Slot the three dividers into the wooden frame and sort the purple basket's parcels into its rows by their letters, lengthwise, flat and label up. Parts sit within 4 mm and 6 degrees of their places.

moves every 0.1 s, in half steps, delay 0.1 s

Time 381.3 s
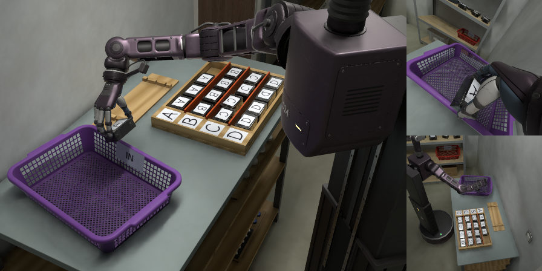C538 R445690505522596485452498413079t513491604i517582606m503582605r489580602l477578591e509639527

R502526500
R502508498502500500500
hold
hold
hold
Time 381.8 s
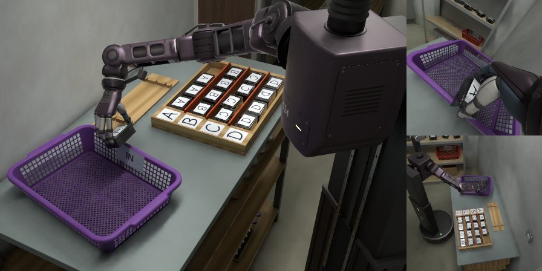C538 R444695506523596486455498411079t513491604i517582606m503582605r489580602l477578591e506639525

B496496500
B489490500
B481483500
B473476500
B466469500
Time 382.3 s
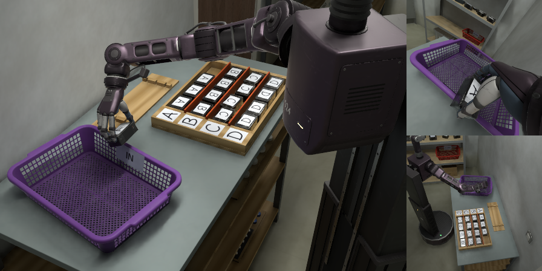C538 R448695511524596487455499411079t513491604i517582606m503582605r489580602l477578591e511639533

B460463500
B455460500
B451456500
B449454500
Rt500515503 B447451500
